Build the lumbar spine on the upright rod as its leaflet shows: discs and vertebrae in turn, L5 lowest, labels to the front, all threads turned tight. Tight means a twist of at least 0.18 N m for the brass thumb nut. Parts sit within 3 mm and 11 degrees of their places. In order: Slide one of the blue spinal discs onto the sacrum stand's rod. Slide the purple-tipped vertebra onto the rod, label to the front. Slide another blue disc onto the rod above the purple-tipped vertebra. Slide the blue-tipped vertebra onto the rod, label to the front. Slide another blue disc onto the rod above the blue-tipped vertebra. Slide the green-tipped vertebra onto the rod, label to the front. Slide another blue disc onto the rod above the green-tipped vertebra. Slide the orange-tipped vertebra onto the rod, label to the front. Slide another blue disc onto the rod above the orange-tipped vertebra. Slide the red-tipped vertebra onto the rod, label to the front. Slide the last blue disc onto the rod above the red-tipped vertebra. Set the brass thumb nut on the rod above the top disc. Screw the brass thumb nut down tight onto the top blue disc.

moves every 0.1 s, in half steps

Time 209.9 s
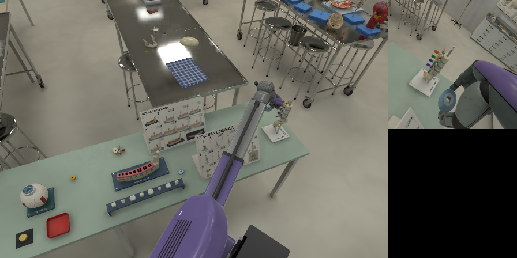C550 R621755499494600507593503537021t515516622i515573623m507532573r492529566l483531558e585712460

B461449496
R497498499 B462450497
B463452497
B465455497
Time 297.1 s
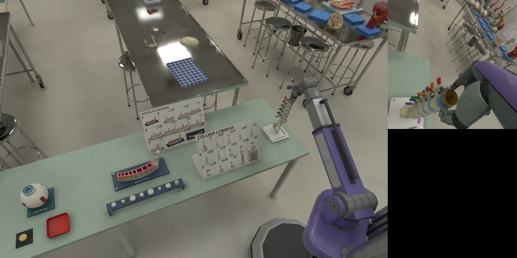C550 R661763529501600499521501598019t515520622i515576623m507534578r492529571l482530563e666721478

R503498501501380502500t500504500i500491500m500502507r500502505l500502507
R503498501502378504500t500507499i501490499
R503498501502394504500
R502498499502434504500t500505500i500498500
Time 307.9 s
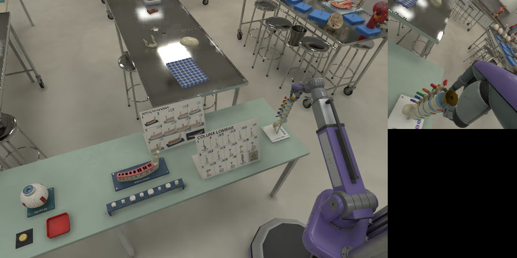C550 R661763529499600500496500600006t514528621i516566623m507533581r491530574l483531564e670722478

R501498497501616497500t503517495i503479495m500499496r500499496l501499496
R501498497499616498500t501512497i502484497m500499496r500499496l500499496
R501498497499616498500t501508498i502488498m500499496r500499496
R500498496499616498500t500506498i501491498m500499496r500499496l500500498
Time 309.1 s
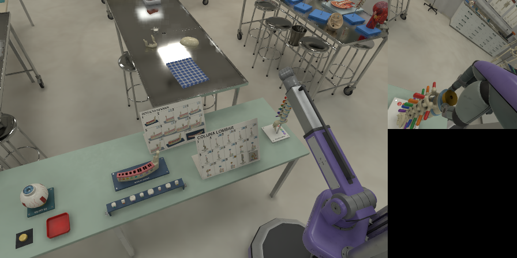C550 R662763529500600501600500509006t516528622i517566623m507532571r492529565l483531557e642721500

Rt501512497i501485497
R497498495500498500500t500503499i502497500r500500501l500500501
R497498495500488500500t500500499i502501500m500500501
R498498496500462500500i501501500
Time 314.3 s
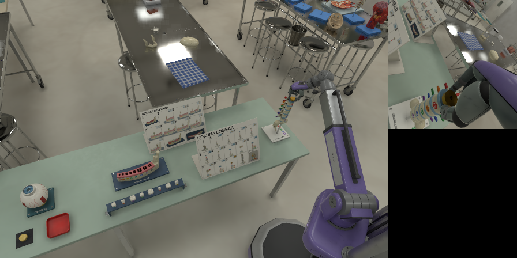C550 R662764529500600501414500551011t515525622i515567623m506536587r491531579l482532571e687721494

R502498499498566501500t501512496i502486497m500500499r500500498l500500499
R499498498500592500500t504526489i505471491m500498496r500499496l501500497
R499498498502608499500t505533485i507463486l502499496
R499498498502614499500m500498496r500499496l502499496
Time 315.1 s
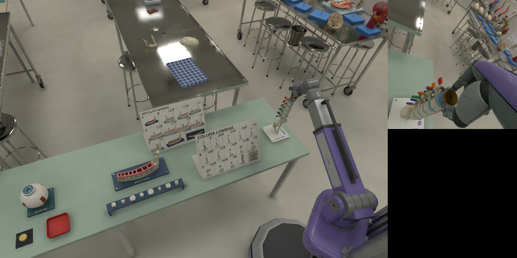C550 R662764529499600500524500597006t515528621i515566623m506533579r492530572l484530563e664722478

R499498498499614498500t503520493i504475493m501499496r500499496
R499498498499614498500t502518494i504477494m500499496r500499496l500500498
R499498498499616498500t502514496i503482496m500499496r500499496
R496498497499616498500t501511497i502488498m500499496r500499496l500501499
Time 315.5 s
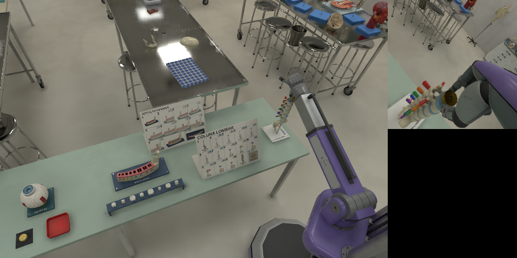C550 R662764529499600501584500555007t515527622i516565623m507532575r492528569l484529559e648721488

R496498497499604498500t502508498i500492499r500500496l500501499
R496498497499566498500t503507498i500493499m500501498
R496498497497528499500
R498498496497506499500t504509497i501490498r500501498
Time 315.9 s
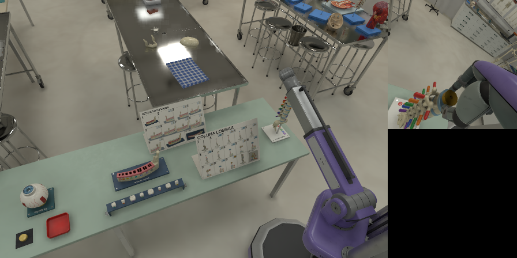C550 R662764529500600501599500510008t515526622i516567623m507532572r492528566l483530557e642721499

Rt503513496i501485497
Rt503518494i503479495m500500499r500501498
Rt503520493i503477494
Rt501509497i501490498r500500499
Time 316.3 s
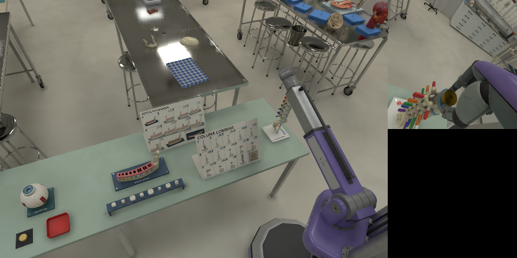C550 R662764529500600500600500510008t515526622i516566623m507533571r492529565l483530557e642721500

R497498499500496500500t501500500i500501500m500500501r500500501l501500500
R497498499500476500500t501499500m500500501l501500500
R497498499500448500500t501498500i501501500l500500501
R499498498500420500500i500501500l499500500
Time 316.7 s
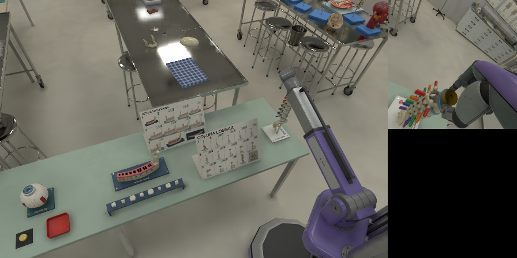C550 R662764529500600500597500524010t515526622i515569623m507533572r492529566l484530557e643721496

R501498497500398500500t500497500i500501500r500500499
R501498497500388500500t500494500i500505500m500500502r500500501l500500502
R501498497501384502500t500496500i500505500m500500506r499501506l500501507
R502498499503386501500m500500507r499500503l500501509
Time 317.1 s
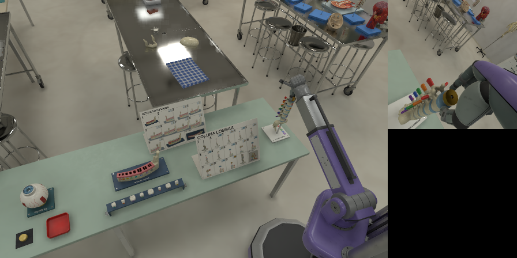C550 R661764529500600499559501581017t515521622i516574623m507532574r492529568l483530559e654722482

R504498498503386501500i500501500m499503510r499500506l500501506
R504498498503384501500r500500505
R502498499501384502500m499502506l500501502
R502498499501384502500m500501503r500501503l500501502
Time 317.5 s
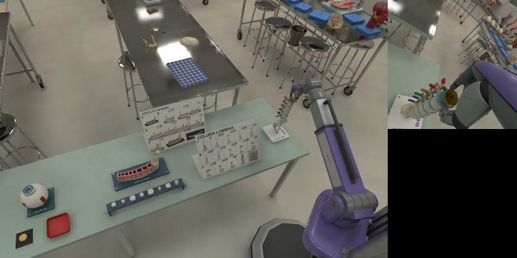C550 R661764529501600500488500599019t515521622i516575623m506535583r492529575l482531565e671722479

R502498499499386503500m500501503r500502503l500501505
R502498499499386503500t500504500i500496500l500501505
R503498501499386503500i500495500m500501502
R503498501499416503500i499495500
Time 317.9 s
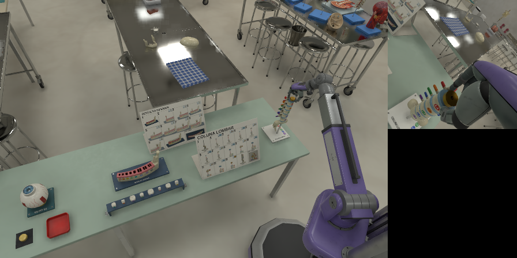C550 R661764529502600500424501565016t515523622i516572623m506536586r492531578l482532570e684721490

R503498501499458503500t500503501i500494500
R501498497499510503500t500503500i500495499
R499498498499550503500t499504500
R499498498500580500500t500502499i500496499
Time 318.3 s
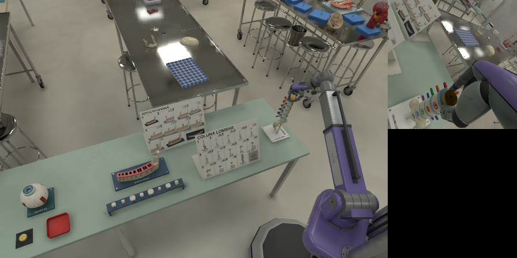C550 R662764529500600500418500557012t515525622i515568623m506536587r492531578l482532570e686721491

R499498498500600500500t502519494i503479495m500499497r500499497l501499498
R501498497500612500500t505535484i506463486m500498496r500499496l501499496
R501498497502616499500t507543477i509454478m500498496
R499498498502616499500t507541477m500498496r500499496l502499496
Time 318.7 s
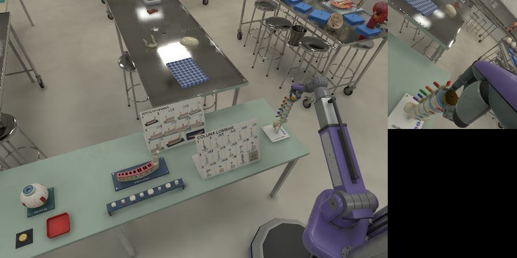C550 R662764529500600499478501597006t514529621i516566623m506535584r492531575l483531567e674722480

R499498498501616497500t508539479i508456479m500498496r500499496l502500496
R499498498501616497500t507535482i508459482m500498496r500499496
R500498500501614497500t506529486i506464486m500499496r500499496l501499496
R500498500499616498500t504523490i505470490m500499496r500499496l500499496
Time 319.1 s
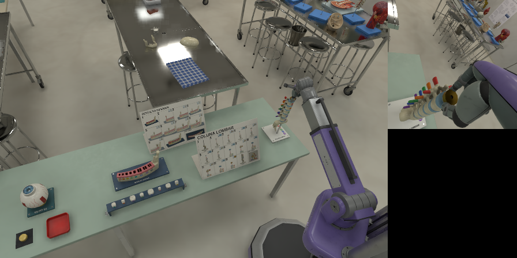C550 R662764529500600500541500591005t515530621i515567623m506533580r492530572l484531563e657722480

R499498498499618498500t503518493i504476493m500499496r500499496
R499498498499616498500t502514495i502480495m500499496r500499496l500500497
R499500498499614498500t502507498i500489498
R499500498499586498500t502504499i500495499m500500499r500500499
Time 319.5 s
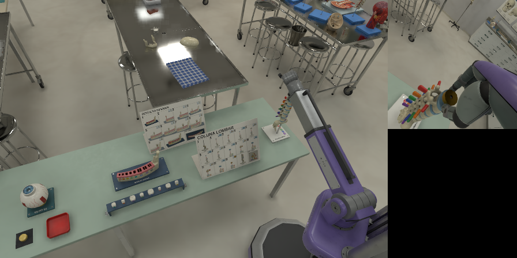C550 R662764529499600501592500538006t514528621i516567623m507532575r492528568l483530559e644721494

R499498498499542498500t501501500i501500500m500501502r500501502l500500502
R499498498499490498500i501500500l500500502
R499498498497450499500t501501500i501500500m500500502
R501498497498420501500t501500499i501500500
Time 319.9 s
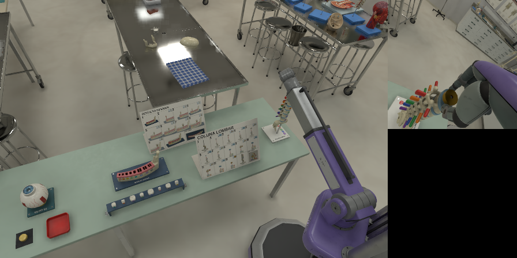C550 R662764529500600500597500524009t515527622i516569623m507533576r492529569l483530560e643721496

R501498497500400500500t501498499i501501500
R501498497501390502500t500493500i500505500m500501502r500500501l500500502
R501498497501384502500t500492500i499508500m500502506r499501503
R502498499503384501500t500495501i498508500m500503507r499500505l499501508
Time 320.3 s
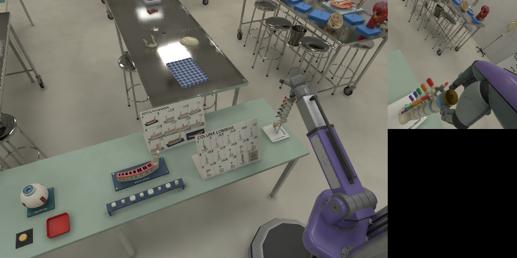C550 R661764529500600499560501580016t515522621i517574623m507533579r492529571l483530561e654722482

R502498499503384501500i498502500m500503507
R502498499503384501500i499498500m500501503r500501503l500501505
R502498499501386502500m500501503r500501502l500501502
R502498499501386502500r500501502l500501502
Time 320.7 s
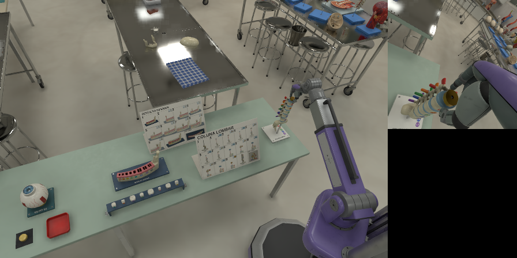C550 R661764529501600500488501599020t515520622i515575623m507535585r492530576l482531567e671722479

R502498499501386502500t500501500i500495500r500501502l500501504
R503498501499384503500t500504500i500492500l500501503
R503498501499386503500t500508500i500491499
R503496501499414503500t500510500i500492499
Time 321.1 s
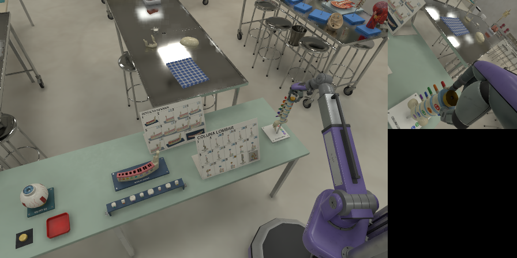C550 R661764529502600500424501565014t515523622i515569623m507536586r492531578l482532570e685722490

Rt500506499i501491499r500500499
R501498497499510503500t502520493i504475494m500499497r500499496l501500498
R499498498499550503500t504535482i508459483m500498496l501499496
R501498497500562500500t504540478i509455478m500498496r500499496
